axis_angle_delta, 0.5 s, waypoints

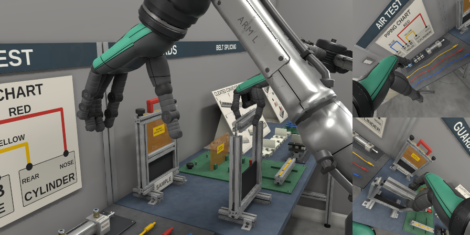R 409 -53 258, 2 -1 -100, 100 -4 2, 21, tips 15 25 125, 23 60 126, 7 61 126, -10 43 56, -22 42 51. L 381 459 359, 0 0 -100, -100 0 0, 96, tips 15 12 123, 21 -106 124, 4 -106 125, -13 -107 122, -28 -104 102. Base. Camera 105 806 465, 51 -83 -21, -85 -52 -2

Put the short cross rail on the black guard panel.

right position: -0.1 0.0 -0.4; rotation: 0.31 -0.10 0.95 1.5; gripper: 0.6; thumb: 0.2 1.5 -0.3; index: -0.1 -0.9 -0.3; middle: -0.1 -0.6 -0.3; ring: 0.0 0.0 0.0; little: 0.0 0.0 0.0
left position: 0.0 0.0 0.0
base: 0.0 0.0 0.0
